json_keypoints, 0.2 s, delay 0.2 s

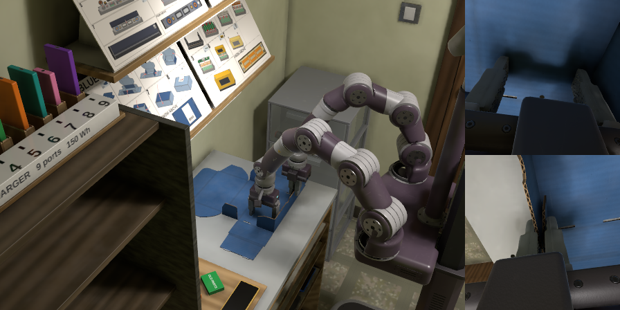R 418 -57 59, 0 0 -100, 100 -1 0, 12. L 482 72 15, 0 0 -100, -100 1 0, 80. Base. Camera -89 1360 1347, 38 -70 -60, -88 -47 -1
{"right": {"points": [418.0, -57.2, 179.0, 401.9, -56.8, 59.0, 433.4, -57.2, 58.9]}, "left": {"points": [481.9, 72.3, 134.8, 432.1, 72.7, 14.7, 532.3, 71.8, 14.9]}, "base": [0.0, 0.0, 0.000]}

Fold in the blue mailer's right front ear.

{"right": {"points": [421.1, -63.6, 216.9, 382.3, -62.9, 96.9, 460.1, -63.9, 96.9]}, "left": {"points": [479.8, 72.7, 123.2, 430.7, 73.0, 2.8, 530.9, 71.7, 3.7]}}
